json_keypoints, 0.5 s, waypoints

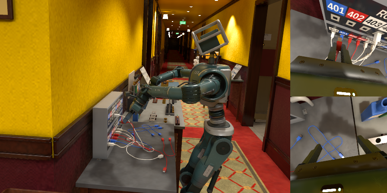R 457 -266 158, 34 0 -94, 1 -100 1, 110. L 516 311 208, 56 4 -83, 9 -100 1, 15. Base. Camera 287 1739 645, 8 -98 -20, -99 -9 4
{"right": {"points": [416.9, -265.9, 271.1, 456.7, -201.3, 157.7, 457.9, -331.3, 158.6]}, "left": {"points": [448.3, 305.9, 306.9, 517.3, 293.4, 208.0, 514.2, 328.0, 207.6]}, "base": [0.0, 0.0, 0.000]}

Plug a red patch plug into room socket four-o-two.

{"right": {"points": [417.3, -266.0, 270.9, 457.0, -201.4, 157.4, 458.2, -331.4, 158.3]}, "left": {"points": [476.8, 294.2, 310.5, 544.4, 284.3, 211.3, 544.3, 304.3, 211.3]}, "base": [0.2, 0.0, 0.000]}
